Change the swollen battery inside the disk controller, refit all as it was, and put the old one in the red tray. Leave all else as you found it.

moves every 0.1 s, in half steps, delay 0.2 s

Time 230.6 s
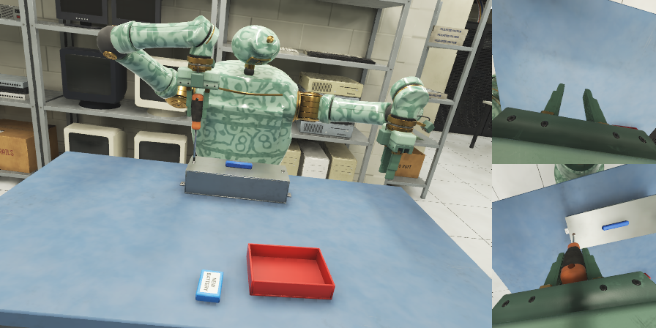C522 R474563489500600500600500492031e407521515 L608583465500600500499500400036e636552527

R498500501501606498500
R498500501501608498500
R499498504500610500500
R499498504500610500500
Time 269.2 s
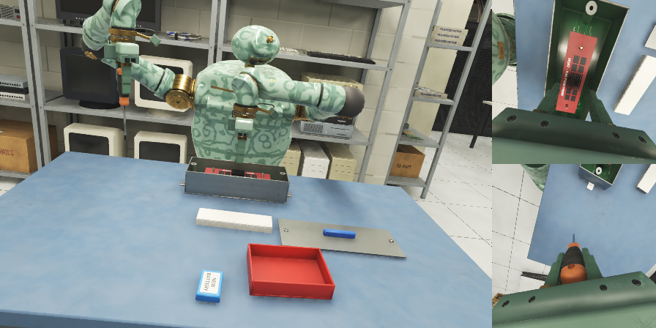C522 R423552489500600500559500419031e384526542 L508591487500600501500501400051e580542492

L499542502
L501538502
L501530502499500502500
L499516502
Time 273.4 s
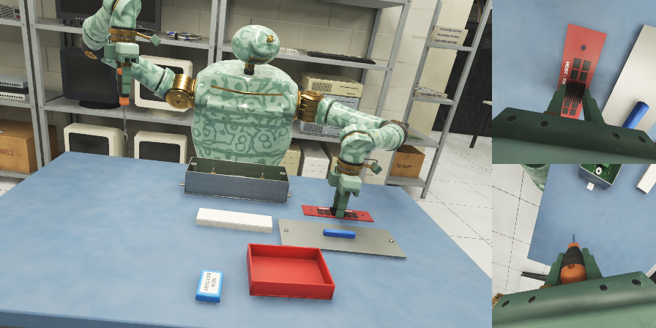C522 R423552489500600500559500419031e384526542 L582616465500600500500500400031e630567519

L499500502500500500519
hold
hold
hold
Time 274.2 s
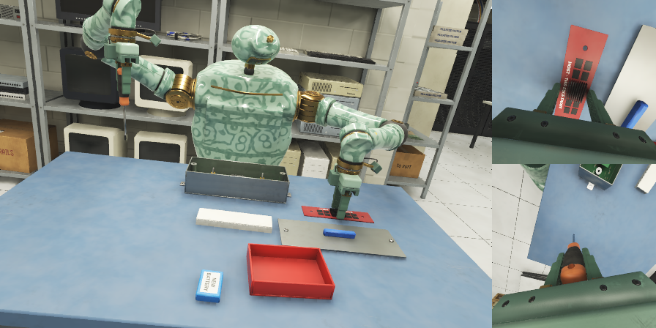C522 R423552488500600500559500419031e384526542 L582613465500600501500501400050e630565518

L484406506500500500482
L457418512
L430444519
L408474522
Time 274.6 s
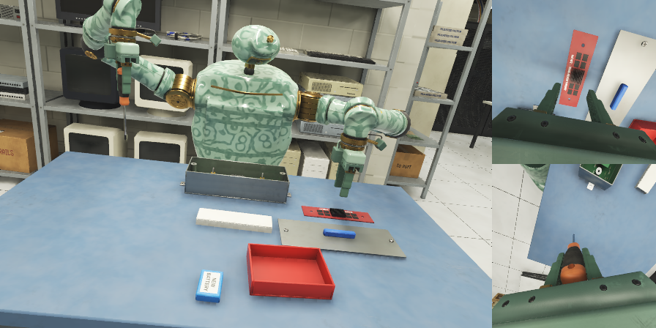C522 R423552489500600500559500419031e384526542 L575593467499600501500501400032e628555516

L398494526
L398500528
L398500528500500500500
L398498526
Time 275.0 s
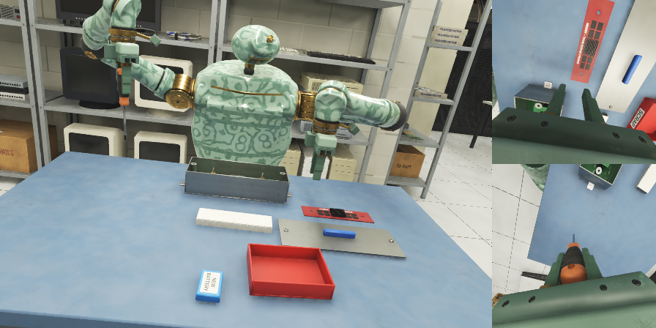C522 R423552488500600500559500419031e384526542 L556591472500600501500501400032e617549507

L396498525
L396500525
L398500528
L398498528e415490470
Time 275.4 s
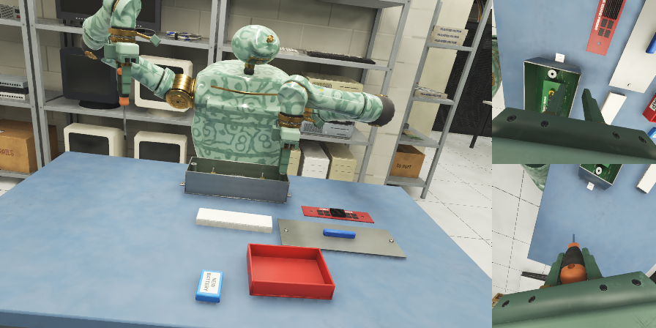C522 R423552489500600500559500419031e384526542 L530591478501600501500501400032e601545498

L396498527e410498473
L396500525e406492480
L399500524e406494486
L399498524
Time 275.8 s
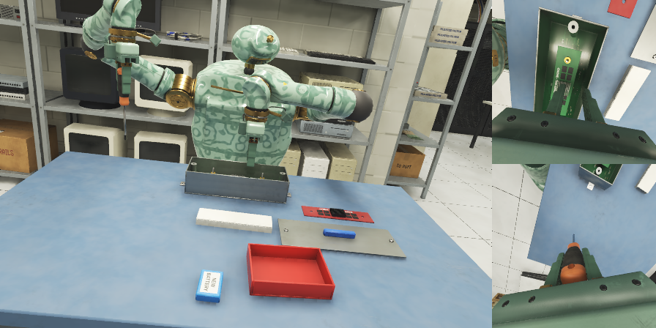C522 R423552489500600500559500419031e384526542 L510591483501600501500501400032e581542493

L411498524
L432498517
L460498509
L484500504
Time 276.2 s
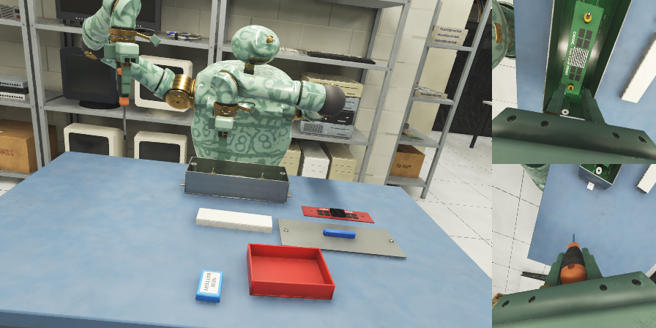C522 R423552489500600500559500419031e384526542 L490591488501600501500501400032e563541492

hold
hold
hold
hold
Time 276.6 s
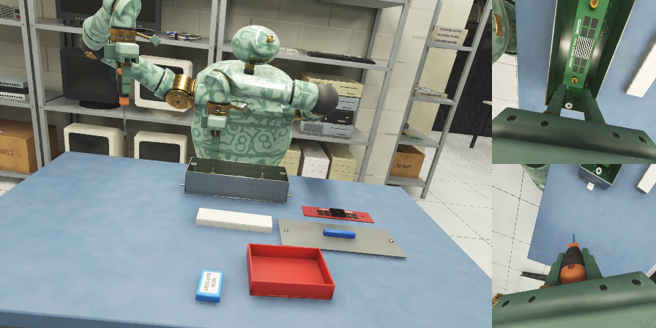C522 R423552489500600500559500419031e384526542 L489591488500600501500501400032e561541492

hold
L502498501
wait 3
L499520502
L499542502
L500554500
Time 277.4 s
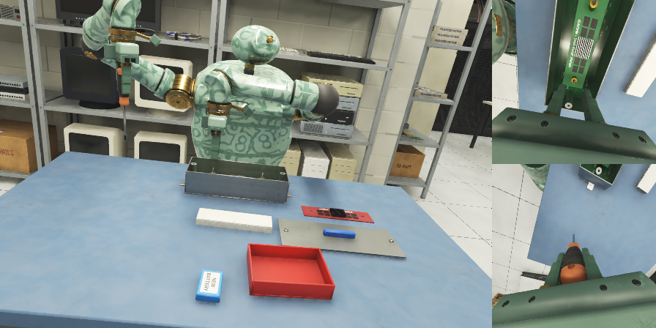C522 R423552489500600500559500419031e384526542 L489594488500600501500501400032e561542492

L500556500
L499550502
L501538502
L502520501
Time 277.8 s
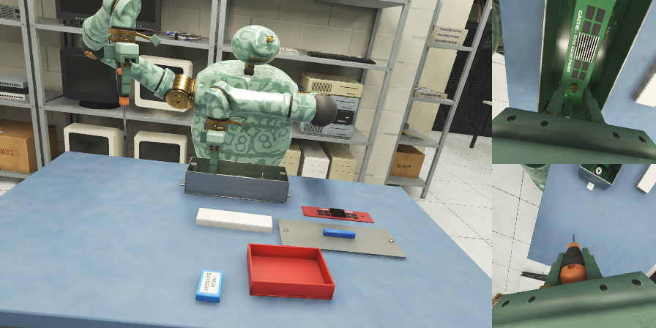C522 R423552489500600500559500419031e384526542 L489605488500600501500501400032e561550490

L500506500
hold
L499498502498500499475
hold
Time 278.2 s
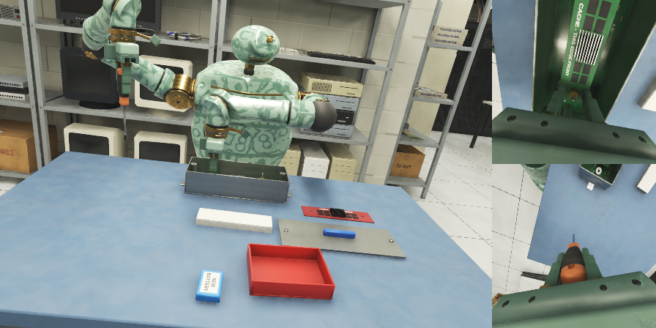C522 R423552489500600500559500419031e384526542 L489608488500600501500501400032e562552490

hold
hold
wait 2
L501476502
L502450501
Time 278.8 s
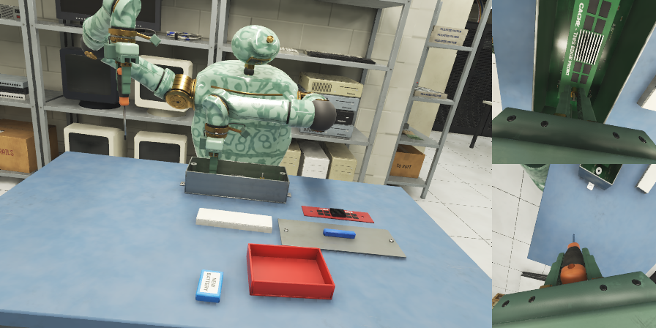C522 R423552489500600500559500419031e384526542 L489608488500600500500500400013e561552490

L499428489
L498420472
L496446438
L492482408
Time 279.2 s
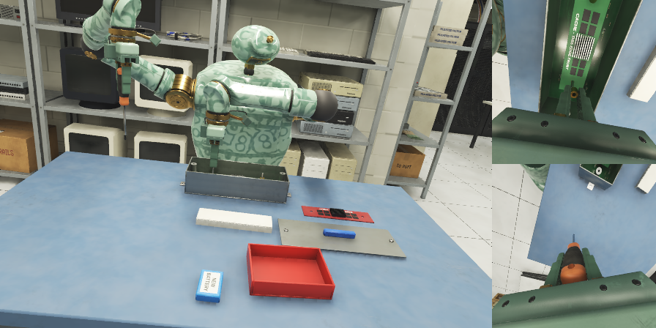C522 R423552489500600500559500419031e384526542 L489593485500600500500500400013e561542492

L491508399
L491526405
L494560442
L500590479
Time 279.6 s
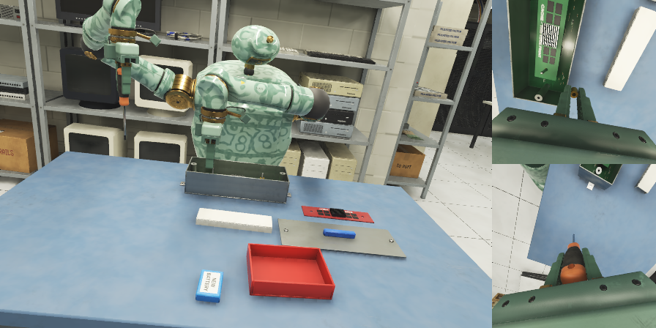C522 R423552488500600500559500419031e384526542 L487593465500600501500501400013e553547492

L501592496
L500576500
L499552502
L499532502
